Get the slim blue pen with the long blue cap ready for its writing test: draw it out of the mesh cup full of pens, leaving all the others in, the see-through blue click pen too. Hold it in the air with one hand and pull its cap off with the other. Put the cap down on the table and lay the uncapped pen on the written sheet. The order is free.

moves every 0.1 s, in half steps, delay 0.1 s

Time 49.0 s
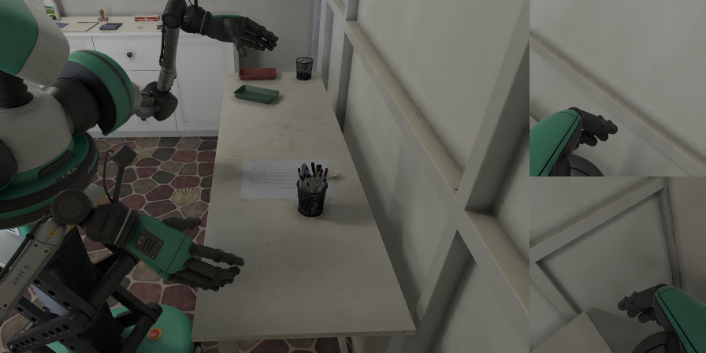C536 R481623369558558558566509425096t515488623i521606624m504606625r487607622l472604602e386636306 L498583498570545444437501422096t515512623i521394624m504394625r487393622l472396602e418636533

hold
Lm500502500
Li498500500m500519499r500511501l500502501
Li496500500m500544485r500542494l502524507
Li495500500m502554462r502563467l506554496
Lm502540457r503550448l507560468
Li498500500m502517470l505537455
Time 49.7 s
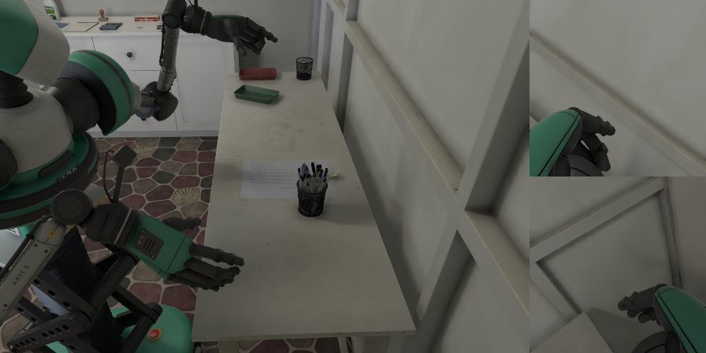C536 R481623369558558558566509425096t515488623i521606624m504606625r487607622l472604602e386636306 L498583498570545444437501422076t515512623i517395624m505448598r488451601l476439605e418636533

Ll501510465
Lm500501494l500500486
Lm500500495r500499495l500499494
Rm500498500
Ri498500500m500481499r500489501l500498501 Lr500500498
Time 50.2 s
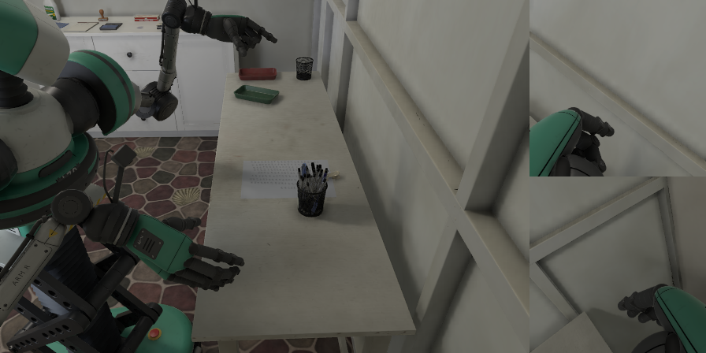C536 R481623369558558558566509425096t515488623i521606624m504606625r487607622l472604602e386636306 L498583498570545444437501422072t515512623i515395624m506457575r490460568l478461561e418636533

Ri496500500m500456485r500458494l502476507 Lr500500499
Ri495500500m502445462r502437467l506446496
Rm502460457r503450448l507440468
Ri498500500m502483470l505463455
Rr501497480l501490465
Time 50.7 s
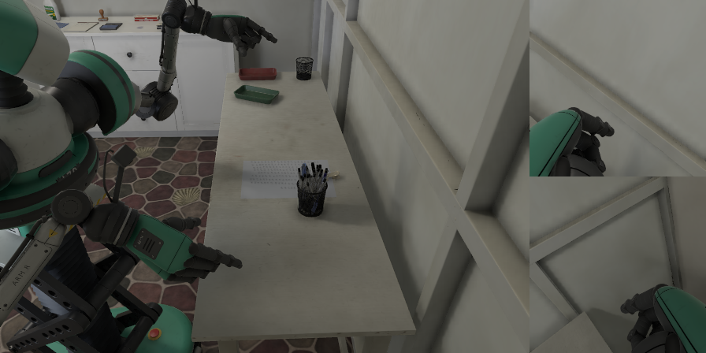C536 R481623369558558558566509425073t515488623i516604624m505547590r489542590l477549597e386636306 L498583498570545444437501422072t515512623i515394624m506457574r490460566l479461560e418636533

Rm500499494l500500486
Ri500499500m500500495r500501495l500501494
Rt500506501i500494501 L500500500503502500500t500494502i500505502
R503502500t500511501i500489501 L500502500507504497500t500489501i500511501
R504504501501498498500t500512501i500486498 L499504502515508496500t500489501i500511501
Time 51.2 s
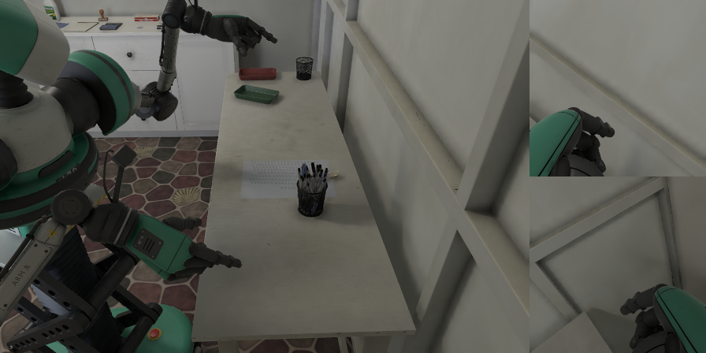C536 R481623369558558558566509425065t515491624i515601625m506543574r490540566l479539560e386636306 L498583498569546444436503423067t515509624i515398625m506457574r490460566l479461560e418636533

R504504501501496498500t500511499i500486492 L497506500522512493500t500490499i500511496
R506506499501496498500t500511493i500486484 L497508500527516492500t500491495i500512488
R508506499501496498500t500513485i500489486 L498510499531518490500t500489489i501514483
R510508500502496497500t500510484i501490491 L497512500534520490500t501488484i501511487
R513510499502496497500t501509489i502490497 L497512500534520490500t501490487i501510494
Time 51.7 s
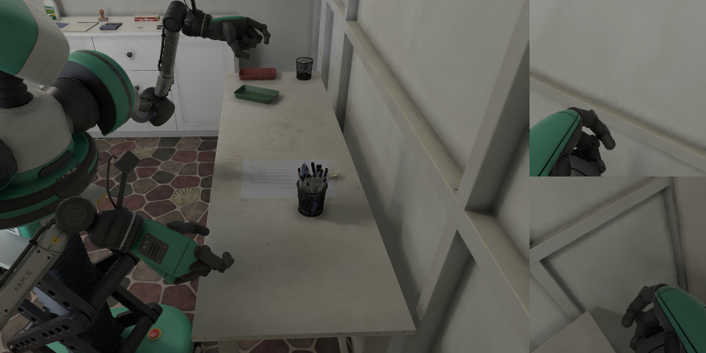C536 R483624369557556560568509427032t516513614i516577609m506543574r490540566l479539560e385637306 L498585498566554447428523434036t516490617i516421611m506457574r490460566l479461560e415640531

R513512499502494497500t501511495i501494499 L498514499533520491500t501489493i501510499
R513512499502494497500t501510498i500495500 L498516499533520491500t500490497i500505500
R513512499502492497500t500503499i500497500 L500518497534520490500t500496499i500505500
R516514499502492497500 L500520497534520487500
R518514498505492496500t500499500 L501522496534518487500t500501500e475516490
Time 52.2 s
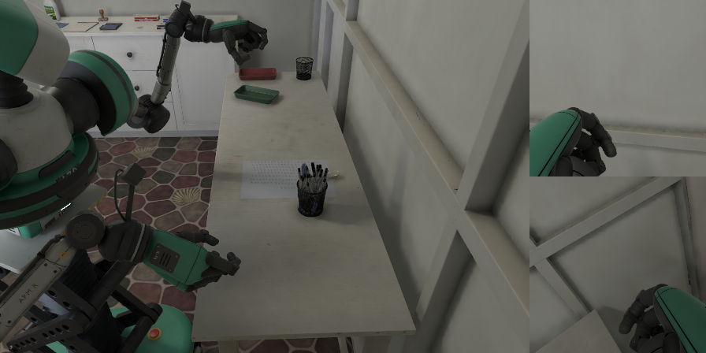C536 R486627369555554564572508431016t517525606i517568608m506543574r490540566l479539560e383638306 L497589498562562453422544455017t517476607i517431608m506457574r490460566l479461560e411645528

R520516499505492496500t501503500 L501526496534518490500t500497500e472514490
R519518501503490495500 L502528494534518490500
R519518501503490495500t500501500i500498500 L505530493534518487500t500500499
R520520499503490495500t500502499i501495499m500500498r500500498l500500498 L506536492534518487500t501499499i501503499m500500499r500500499l500500499
R521518498505490496500t500501500i500499500m500501500r500500499l501500500 L506536492534518487500t501498500i500500499m500500501r499500500l501500500
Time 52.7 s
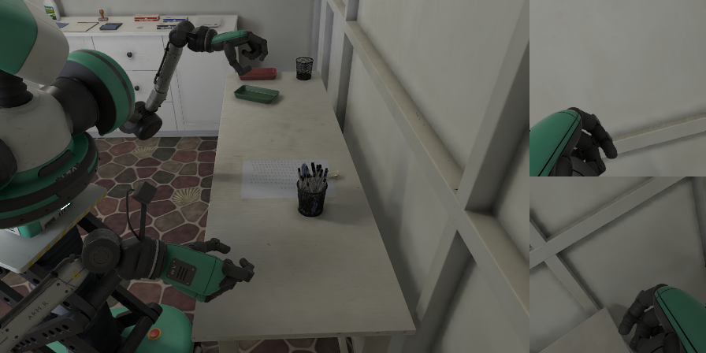C536 R491631369552550570577508437014t517526606i517567607m506543574r490540566l479539560e381639307 L498596497562569463423561483015t517475606i517433608m506457574r490460566l479461560e405649525

R521518498503490495500t500504499i500497499m500500499r500500499l500500499 L506540492534518487500t500498500i500502499m500499500r500500499
R520518499503492495500t500500501i499502501m500500501r500500501l500500501 L507542490534518487500i500499500m500500501r500500501
R520518499503492495500m500500501 L508546489534516487500
R520518499505490496500t500499501 L509550487536516486500
R521518498503490495500i500501500 L513556485536514486500t500500501
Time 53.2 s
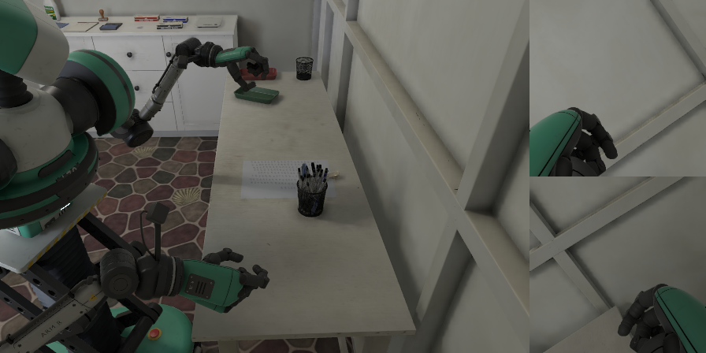C536 R496636369547545576583507445012t517527606i517566608m506543574r490540566l478539559e381640308 L500608495566571475431570517013t517473606i518434607m506457574r490460567l479461560e398653521

R521518498503490495500 L517564483536512486500
R522518501503490495500 L521570478536512486500
R522518501506490495500 L523572474536510486500
R520518499505492496500 L525574471537508489500
R521518498503492495500 L529574469539506490500
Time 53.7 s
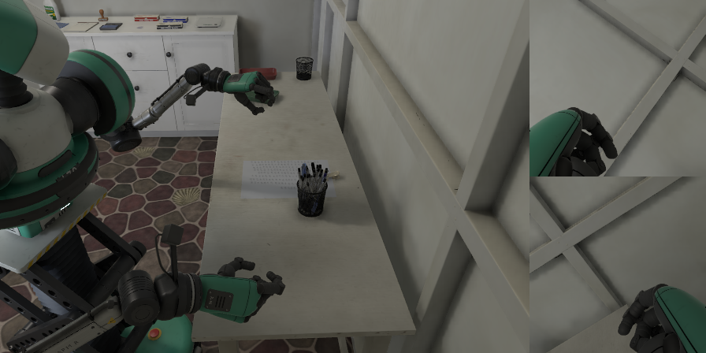C536 R501640370542540581588505452013t517527606i517567608m506544574r490540566l478539560e383641308 L505623491572569489441568544013t517473607i518434607m506457574r490460567l479461560e391656517

R521516498503490495500 L530572467540506492500
R521518498503490495500e515490496 L530568467539504493500
R521516498503492495500 L529558466539502496500
R518516498503492495500 L529550466539500496500
R516514499502492497500 L527538468540500499500
